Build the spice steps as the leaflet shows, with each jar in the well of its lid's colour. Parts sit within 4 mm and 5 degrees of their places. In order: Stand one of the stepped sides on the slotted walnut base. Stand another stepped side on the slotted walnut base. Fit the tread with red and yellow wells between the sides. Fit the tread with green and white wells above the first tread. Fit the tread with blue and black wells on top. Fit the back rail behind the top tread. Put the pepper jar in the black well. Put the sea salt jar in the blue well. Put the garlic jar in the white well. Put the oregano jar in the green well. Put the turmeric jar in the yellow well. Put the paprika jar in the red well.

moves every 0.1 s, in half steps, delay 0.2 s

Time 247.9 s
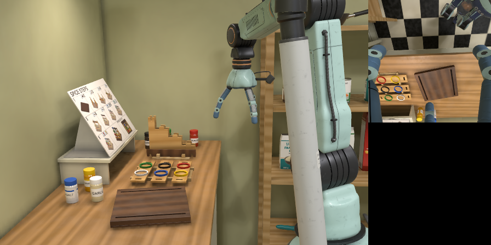C514 R547568564500600500436500423142t500418647i571541647m429541647e575488483

hold
B500499501
B501497503
B503495505
B504492508
B505488511
B506486514
B507483516
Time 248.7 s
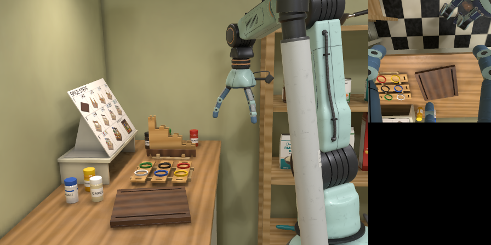C514 R546568565500600500437501422142t500418647i571541647m429541647e576488485

B508481519
B510479521
B511477523
B511474525
B512472528
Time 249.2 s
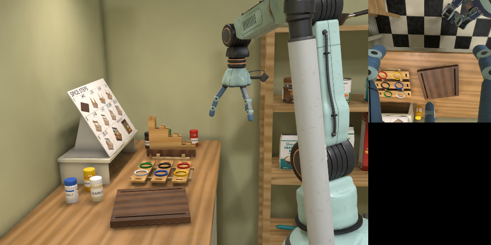C514 R543568573500600500443501418142t500418647i571541647m429541647e578488495

B514470530
B515469531
B515467532
B515466534
B516465535
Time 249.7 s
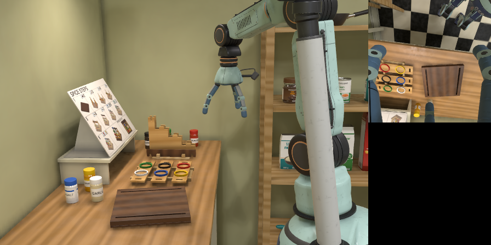C514 R539568584500600501451501413142t500418647i571541647m429541647e581488512

B517464536
B517462537
B517462537
B518462538
B518462539
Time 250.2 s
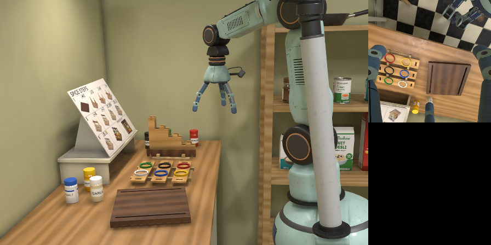C514 R529568601500600501464501407142t500418647i571541647m429541647e582488533

B518462539
B518462538
B518461538
B517462537
B517464536
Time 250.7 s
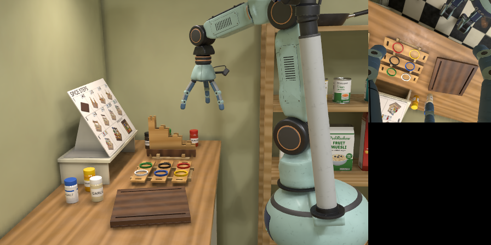C514 R518568613500600501477501403142t500418647i571541647m429541647e579488556

B516465535
B516466534
B515467533
B514468531
B514470530
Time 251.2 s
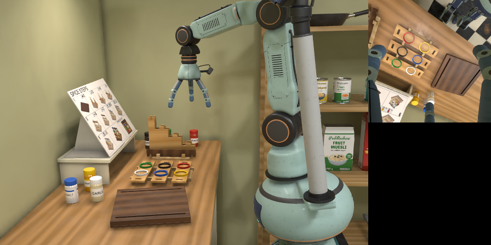C514 R504568627500600501492501400142t500418647i571541647m429541647e574488577

B513472528
B512474526
B511476524
B509478521
B508480519
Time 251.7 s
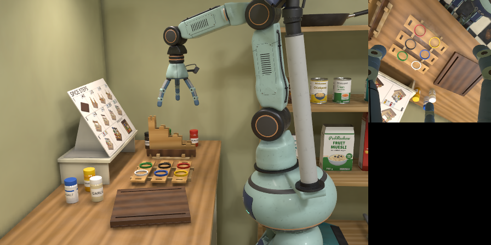C514 R492568635500600501503501400142t500418647i571541647m429541647e567488593

B507483517
B507485515
B506488512
B504491509
B502494506
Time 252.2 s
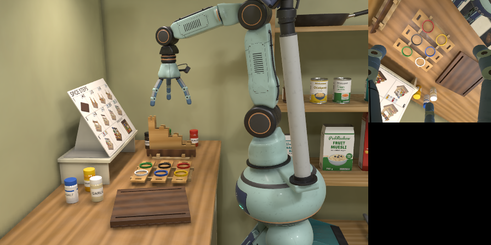C514 R485568639500600501511500401142t500418647i571541647m429541647e562488603

B501497503
hold
hold
R499506511501512502500t500505500i496498500m504498500
R499512523501524502500t500511500i491495500m509495500
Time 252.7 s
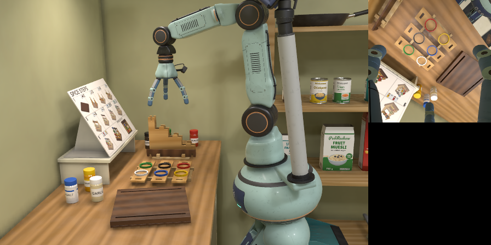C514 R482568640500600500513500401142t500418647i571541647m429541647e561488606

R499520536499536504500t500505501i494497502m506497502
R497526545500546506500t500514503i481489504m519489504
R499528549500552506500t500506499i493496499m507496499
R497528551498556507500t500506498
R498530553498558507500t500503498i499499497m501499497
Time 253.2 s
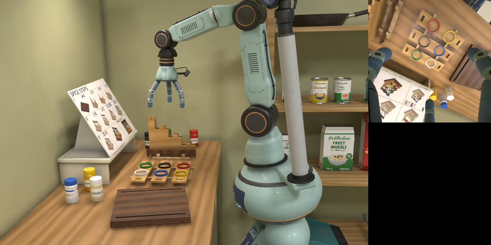C514 R482572648497600501486500401125t500429648i560535649m440535649e558488607

R496530554498558507500t500506500i493496499m507496499
R496530554497558505500t500508500i491495500m509495500
R495528552495558506500t500510500i490494500m510494500
R495528552496556508500t500508500i491495500m509495500
R494530554496556508500t500507500i492496500m508496500
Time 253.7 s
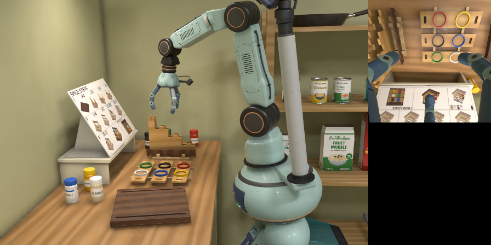C514 R481580663491600501436495423100t500440647i549528647m451528647e552489611

R494530554494556508500t500506500
R493530552494556508500t500507500i492495500m508495500
R493530552492558509500t500511500i490494500m510494500
R491530553492556507500t500512500i489493500m511494500
R491530553492556507500t500512500i490494500m510494500
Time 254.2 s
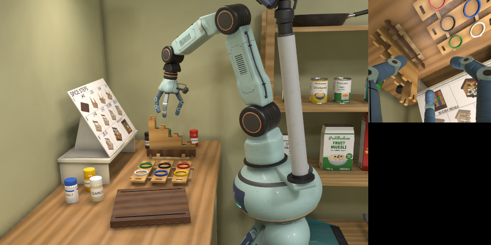C514 R480588677485599502406486468075t500452647i538522647m462522647e545491619

R489532552490556507500t500513500i492495500m508495500
R491532553490556507500t500513500
R491532553490556507500t500506500i495497500m505497500
R490528549490552509500t500505500i495497500m505497500
R492526542490546507500t500510497i487493495m513493495
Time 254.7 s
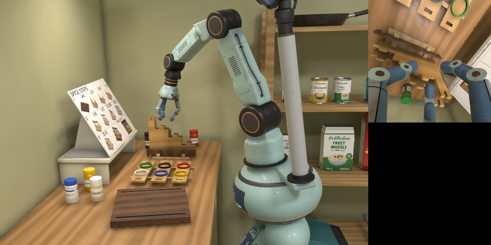C514 R477597692479598502405480523040t500472647i524514647m476514647e538495630

R496520533493534504500t500502499i498499499m502499499
R495514523495524504500t500499500
R497506511499512503500m496502502
Rt500499501i502501501
hold
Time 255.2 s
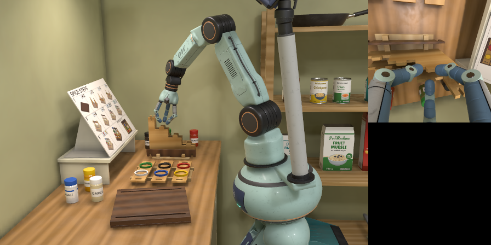C514 R475603703475597503422478559025t500478646i517510645m483510645e534499638

R500500500500500500500
R500504500
R503518501
R505534503t500505500i496498500m504498500
R503544503
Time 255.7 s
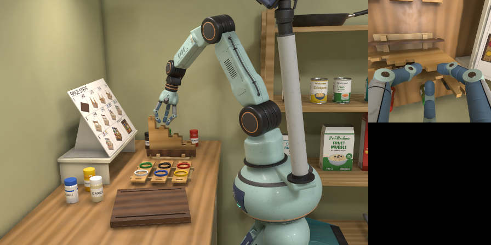C514 R475604703474597503423478560029t500477647i519511646m481511647e534499638

R501544502t500505500i496498500m504497500
R500536500t500505500i496498500m504497500
R500524500t500505500i496498500m504497500
R500514500t500505500i496497500m505498500
Rt500505500i496497500m503499500
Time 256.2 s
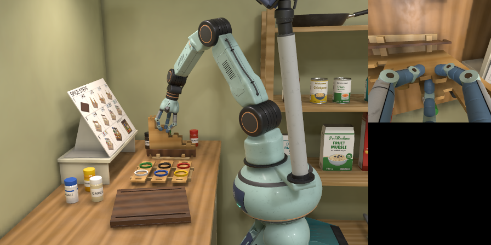C514 R476614703475597503423478560018t500484647i515509646m485508647e531502642

Rt500506500i496497500m500500499
Rt500506499i495498500m500500499
R500500500t500507499i495498500
Ri495497500
Rt500502499i498499499m503498499
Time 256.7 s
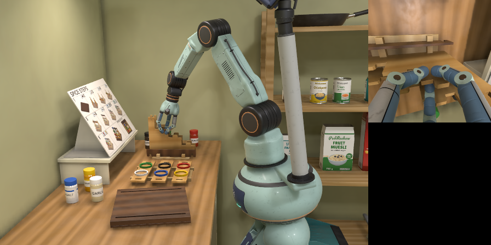C514 R476616703475597503423478560009t500491647i509505647m486508647e530503643

Rt500510494i487493491m515491492
Rt500519487i477486481m526485483
Rt500524483i471483474m532481475
R500496500
R500480500
R500464500
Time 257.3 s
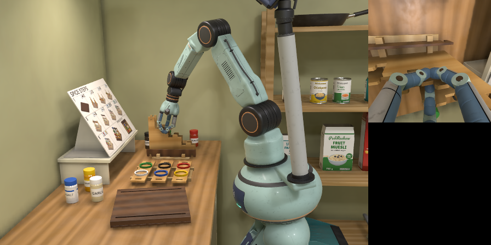C514 R476616703475597503423478560002t500495646i505503646m487508647e530503643

R502454499
R502454499
R500472500
hold
hold
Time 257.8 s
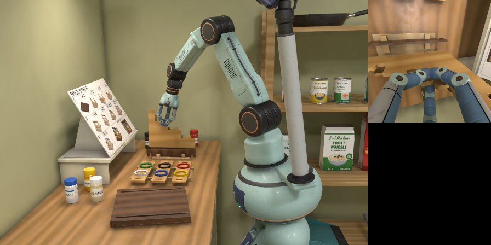C514 R476607703474597503423478560002t500495646i505503646m487508647e533500639

hold
R500484481
R499466458
R498454434
R495448418
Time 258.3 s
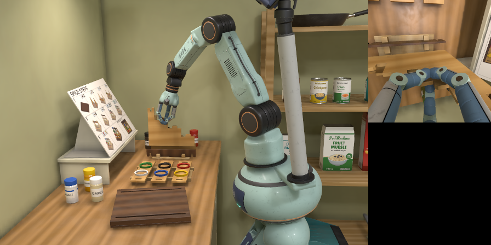C514 R476604701474597503423478560002t500495646i505503646m487508647e534499638

R494450408500498500500
R494456401500496500500
R493464397500496500500
R493472397500496500500
R492478395498496501500
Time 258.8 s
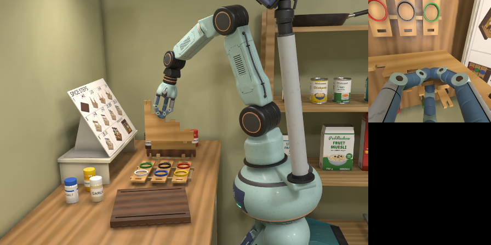C514 R474591677474596504422477559002t500495646i505503646m487508647e544491620

R492482394498496501500
R494482393500496500500
R494484393500496500500
R492486394498496501500
R491486392498496501500
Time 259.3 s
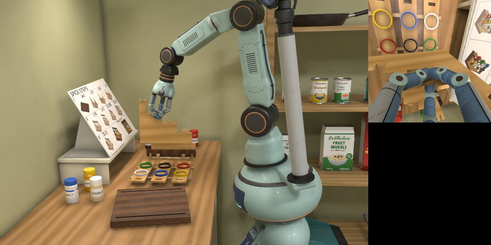C514 R472586650474596504421476556002t500495646i505503646m487508647e557488608

R494488393498496501500
R493492391
R493494391498496501500
R492498394
R491502392
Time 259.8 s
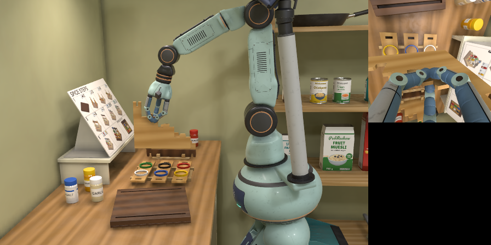C514 R470582620473596504419475553002t500495646i505503646m487508647e566487606

R491506392500498500500
R493510391500496500500
R491514392498496501500
R492522394498496501500
R492528394498496501500
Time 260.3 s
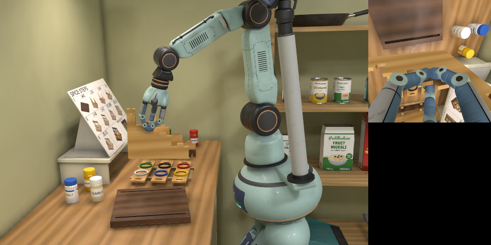C514 R467583587472596503418474551002t500495646i505503646m487508647e562487609

R492532394498496501500
R491536398500496500500
R492542400500496500500
R492548402498496501500
R494550408498494501500
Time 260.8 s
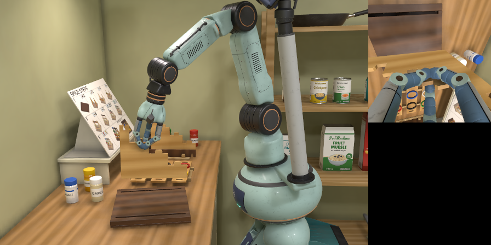C514 R465592559471596503416474548002t500495646i505503646m487508647e548490602

R495550416
R497546442501496502500
R498538467501496502500
R498520488
R499506498
